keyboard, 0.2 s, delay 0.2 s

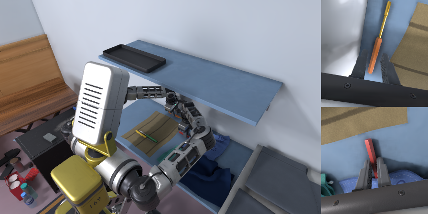R 132 860 798, 0 100 1, 64 -1 77, 12. L 76 838 979, 19 96 22, -62 29 -73, 27. Base. Camera 873, -2 63 78, 100 3 0

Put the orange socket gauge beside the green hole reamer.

R> x12 L> d1 f4 w1
